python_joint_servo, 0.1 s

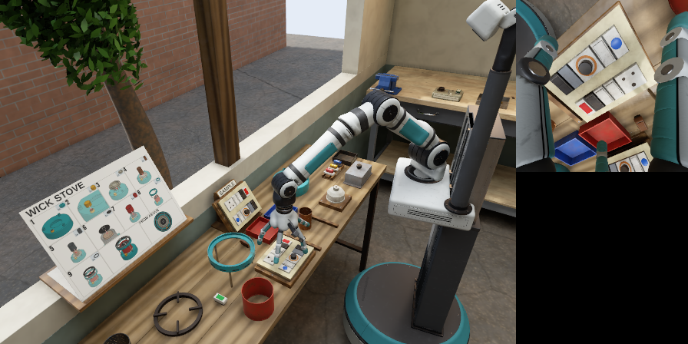R joints -46 42 82 -1 54 58, 499 450 114, 2 0 -100, 98 -21 2, 158, tips 0 -89 147, 105 -34 136, 52 72 147, -53 72 147, -112 -36 130. Torso joints 663. Base. Camera 156 1370 1056, 36 -76 -54, -92 -39 -5
arm.servo_j([-0.802, 0.739, 1.436, -0.015, 0.947, 1.020])
arm.gripper.move(0.158)
arm.move_thumb(0.000, -0.089, 0.147)
arm.move_index(0.105, -0.034, 0.136)
arm.move_middle(0.052, 0.072, 0.147)
arm.move_ring(-0.053, 0.072, 0.147)
arm.move_little(-0.112, -0.036, 0.130)
torso.move(0.663)
base.move(0.000, 0.000, 0.000)

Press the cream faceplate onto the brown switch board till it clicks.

arm.servo_j([-0.814, 0.674, 1.433, -0.014, 1.019, 1.030])
arm.move_thumb(0.000, -0.090, 0.147)
arm.move_index(0.110, -0.035, 0.131)
arm.move_middle(0.053, 0.072, 0.146)
arm.move_ring(-0.053, 0.073, 0.147)
arm.move_little(-0.113, -0.037, 0.129)
